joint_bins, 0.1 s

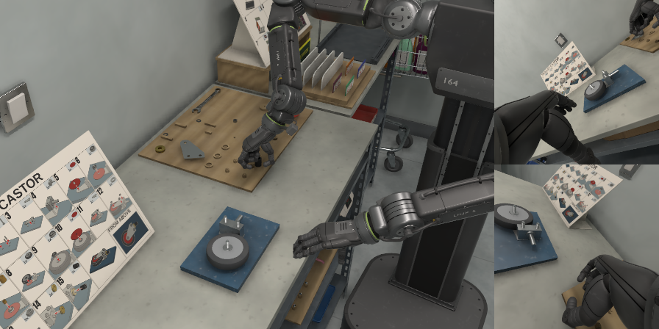R joints 20 95 -62 122 26 -51 118, 366 -449 83, 7 17 -98, 62 -78 -9, 17, tips 14 18 91, 14 60 92, 5 36 62, -9 34 55, -18 33 50. L joints 73 1 -101 55 102 -19 -23, 588 -168 117, 12 -27 -96, -41 87 -29, 81, tips 13 10 103, 18 -89 104, 3 -90 105, -11 -90 102, -24 -88 86. Torso joints 837. Base. Camera 1316 100 938, -68 -41 -61, -52 85 0

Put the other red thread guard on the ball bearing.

132 137 108 136 114 125 152 55 128 128 128 128 128 128 128 128 128 128 128 128 128 128 128 128 128 128 128 128 128 128 255 128 128 128 128 128 128 128 128 128 128 128 128 128 128 128 128 128 128 128
